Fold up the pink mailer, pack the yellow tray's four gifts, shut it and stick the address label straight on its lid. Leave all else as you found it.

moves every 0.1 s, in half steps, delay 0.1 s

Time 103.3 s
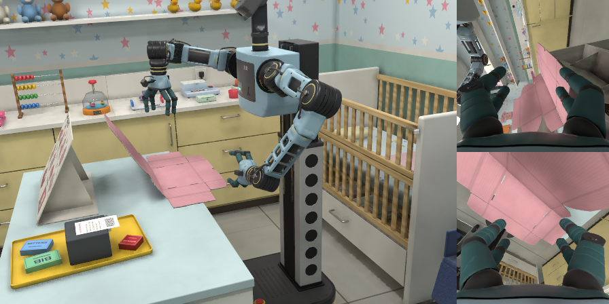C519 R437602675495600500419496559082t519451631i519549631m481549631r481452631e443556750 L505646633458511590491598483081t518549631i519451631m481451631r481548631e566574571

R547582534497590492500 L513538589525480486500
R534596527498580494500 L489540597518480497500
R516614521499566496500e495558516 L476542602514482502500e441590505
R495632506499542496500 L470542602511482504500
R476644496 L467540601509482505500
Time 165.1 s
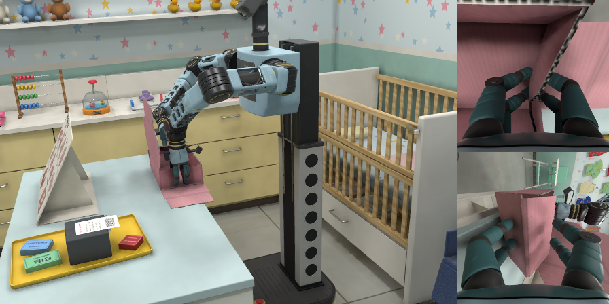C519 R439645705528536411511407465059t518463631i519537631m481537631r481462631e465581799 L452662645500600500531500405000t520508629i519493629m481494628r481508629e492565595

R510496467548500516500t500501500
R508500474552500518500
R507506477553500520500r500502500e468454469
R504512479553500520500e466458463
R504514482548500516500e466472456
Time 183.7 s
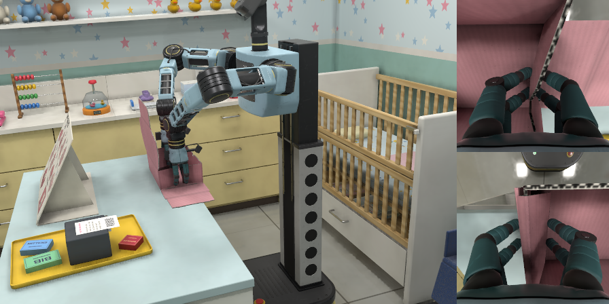C519 R438659699500600500531500405041t518474631i519531631m481531631r481474631e443563763 L452661645500600500531500405000t521507629i519492629m481494629r481508629e492564595

Ri500494500m500499500
Rm500497500
Ri500493500m500495500
Ri500494500m500494500
Ri500494500
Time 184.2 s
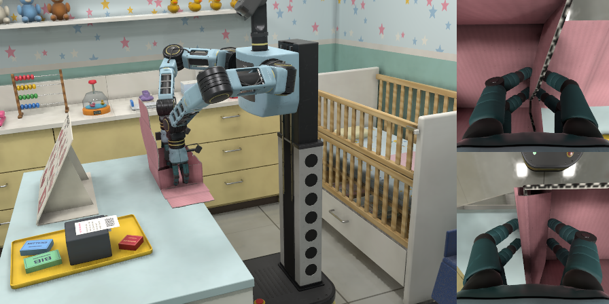C519 R438659699500600500531500405039t519474631i519529631m481530631r481474631e443563763 L452661645500600500531500405000t521507629i519492629m481494629r481508629e492564595

Ri500495500
Ri500495500m500498500
hold
hold
hold
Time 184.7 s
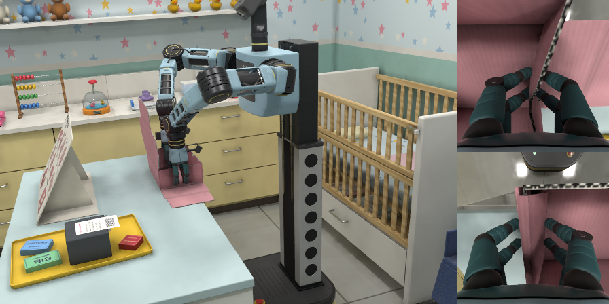C519 R438659699500600500531500405035t519474631i519525631m481527631r481474631e443563763 L452661645500600500531500405000t521507629i519492629m481494629r481508629e492564595

R505496504t500505500i500498499m500495500r500504500
R511494504i500499499
R516492508500498500500t500505500i500499500m500495500r500504500
R520492510500496500500t500505500m500501500r500504500e503506520
R519492511t500505500r500504500e503512518
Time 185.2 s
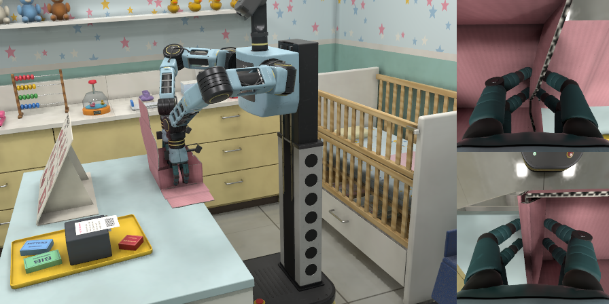C519 R439658699500600500532500405028t519480631i519524631m481524632r481479631e444563765 L452661645500600500531500405000t521507629i519492629m481494629r481508629e492564595

R517494509t500505500r500504500e503514520
R512496506500498500500t500505500r500504500
Rt500505500r500504500
Rt500505500r500504500
Rt500505500r500504500
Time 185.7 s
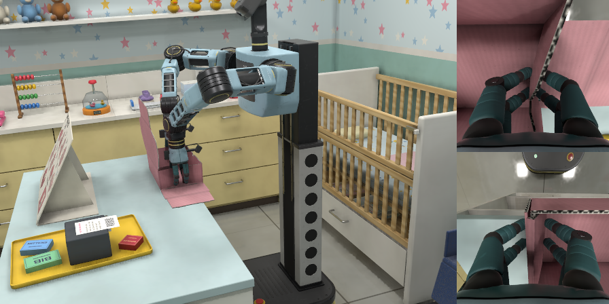C519 R441657701500600500533500406022t519487631i519525632m481526632r481484631e444565767 L452661645500600500531500405000t521507629i519492629m481494629r481508629e492564595

Rt499500500r500504501
Rt500499499r500504500
Rr500505500
Rt500504499i500495499m500495499r500504499
Rt500509497i500486496m500486496r500512495
Rt500514494i500477492m500478493r500520490
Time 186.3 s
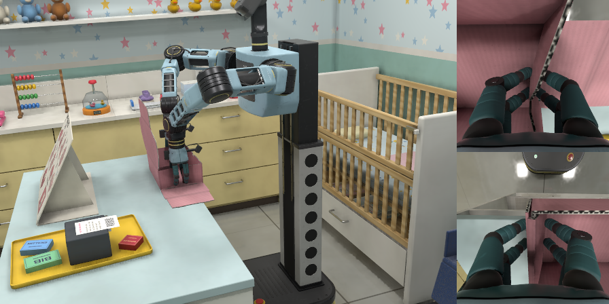C519 R441657701500600500533500406021t519488631i519525632m481525631r481488632e444565767 L452661645500600500531500405000t521507629i519492629m481494629r481508629e492564595

Rt500514493i500478491m500480492r500521488
Rt500512495i500485494m500487495r500519490
hold
Lt500496498i500506497m500502499r500492496
Lt500499500i500499500m500499500r500499500
Rm500487495 Lt500502500i500498500m500498500r500502500
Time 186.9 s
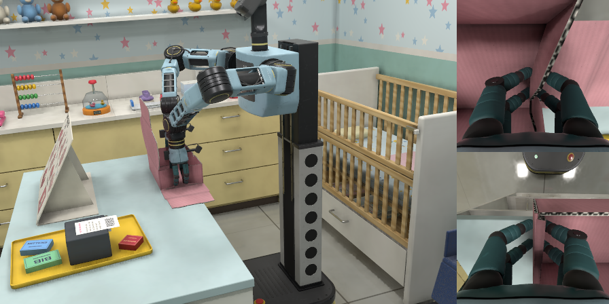C519 R441657701500600500533500406004t519495629i519515629m481515629r481495629e444565767 L452661645500600500531500405000t521508629i519492629m481493629r481509630e492564595

Lt500504500i500496500m500497500r500504500
Lt499512501i500489501m500489501r500511501
Lt499526501i500477502m500476502r500526501
Lt499521501m500478502r500521501
Lt499515500i500485501r500518500
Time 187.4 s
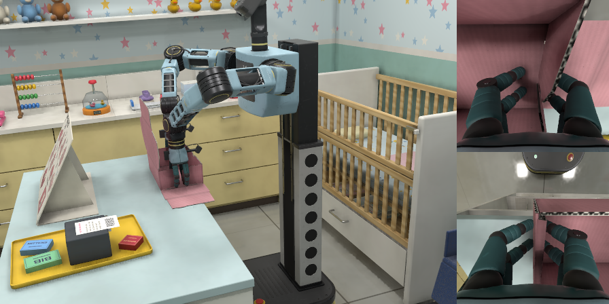C519 R441657701500600500533500406004t519496629i519515629m481515629r481495629e444565767 L452661645500600500531500405034t520527631i519477631m481477631r481525631e492565595

Lt499504500i500489500m500492500r500507500
Lt499500500i500492500r500501500
Li500493500
hold
hold
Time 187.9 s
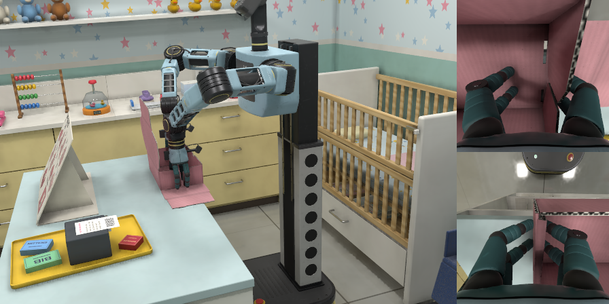C519 R441657701500600500533500406004t519496629i519515629m481515629r481495629e444565767 L452661645500600500531500405056t518534631i519463631m481466631r481535631e492565595

Li500499500
Ri500484494r500516491 L502488496
L506466488500498500500i500501500m500499500
L507438482i500503500
L508414478500496500500
L503398488504496502500i500503500
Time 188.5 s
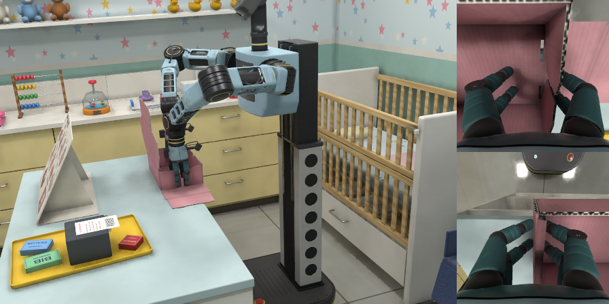C519 R441657701500600500533500406004t519496629i519516630m481515629r481495629e444565767 L452656643500600500531500405055t518534631i519464631m481466631r481535631e495560592

L494392505512496506500
L480408533527494512500e531472478
L467434559543494520500
L459460577555492526500
L455474588563490532500
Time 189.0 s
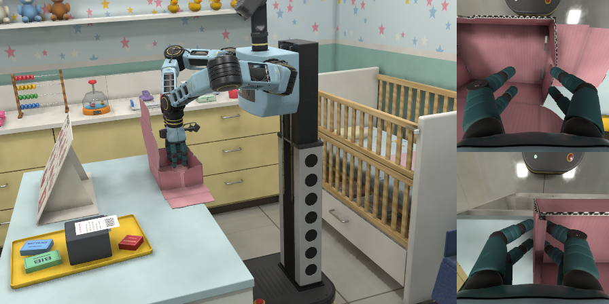C519 R441657701500600500533500406004t519496629i519516630m481515629r481495629e444565767 L449638648492598515534517408052t518534631i519466631m481466631r481534631e502556586

L453484590567488534500
L455492588570488534500
L454506584570490534500
L456524577570492532500
L455540573572492530500
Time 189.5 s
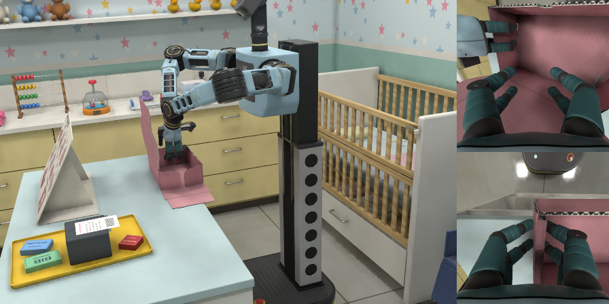C519 R441657701500600500533500406004t519496629i519516630m481515629r481495629e444565767 L439636667471578555532562428052t518534631i519466631m481465631r481534631e503569583

L454548568572492530500
L455552563562490528500
L458550560544490521500
L463544559527492515500
L468534560
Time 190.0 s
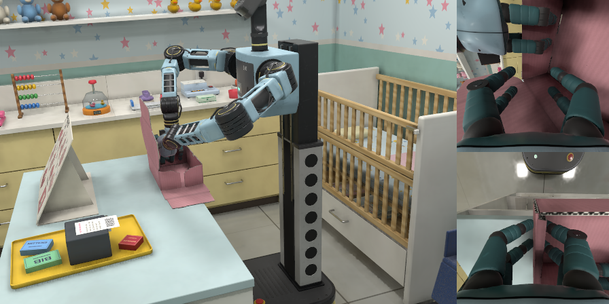C519 R441657701500600500533500406004t519496629i519516630m481515629r481495629e444565767 L430644681458545579521589461052t518534631i519466631m481465631r481534631e505597588

L476526554
L483518541
L491510527
hold
hold
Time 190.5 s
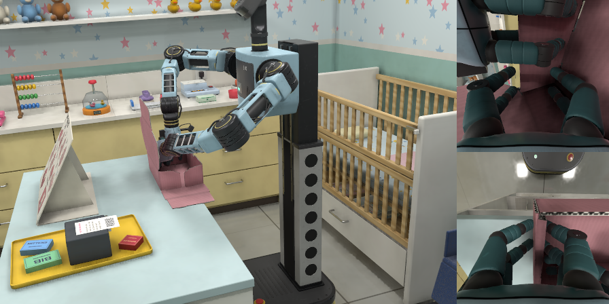C519 R441657701500600500533500406004t519496629i519516630m481515629r481495629e444565767 L425649689456540580520591465052t518534631i519466631m481465631r481534631e502602595

hold
L503500500
hold
Ri500484493r500515492
hold
L504500499
L505502496
L506508495
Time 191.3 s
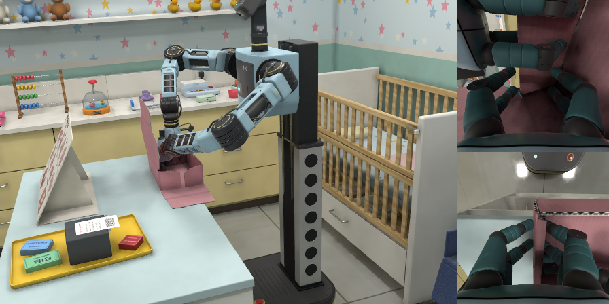C519 R441657701500600500533500406004t519496629i519516630m481515629r481495629e444565767 L425649690456540580519591465052t518534631i519466631m481465631r481534631e502602595

L505512496
L503516498
R501500502 L503516500m500501500
R501502502 L503516500
R501504502 L503516500m500504500
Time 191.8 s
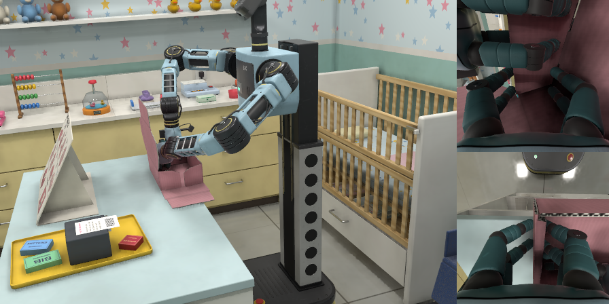C519 R441657701500600500533500406004t519496629i519515630m481515629r481495629e444565767 L426651689456540580519592465053t518534631i519465631m481462631r481534631e503604596

L503514500m500506500
Li500504500m500508500
Li500505500m500510500
Li500506500m500512500
Li500507500m500514500
Li500508499m500515499
Li500509499m500516499
Li500509499m500517499
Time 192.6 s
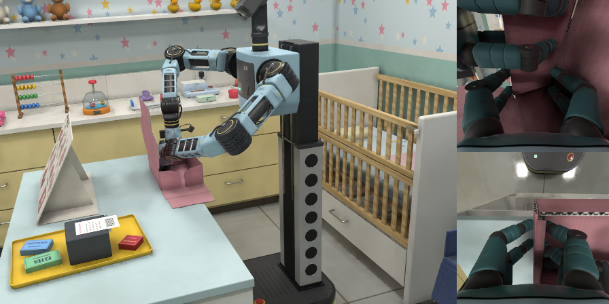C519 R441658701500600500533500406004t519496629i519516630m481515629r481495629e444565767 L426652690455540580519592465056t518534631i519463631m481460631r481534631e504606596

Li500510499m500518498
Lm500519498
Li500510499m500520498
L503498498i500511499m500520498
L503490498m500521497
L504488495i500511499m500521497
L505490491m500520497
L507498489i500506499m500517497
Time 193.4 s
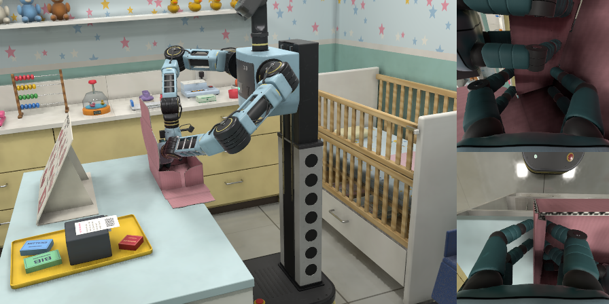C519 R441658701500600500533500406004t519496629i519515630m481516629r481496629e444565767 L425651690455540580519592465050t518534631i519468631m481467631r481534631e503604596

Rt500511494m500485494r500513493 L505508491m500515497
L505514494i500503500m500514497
L505520494i500502500m500513497
L505522494i500502500m500513497
L504522495i500503499
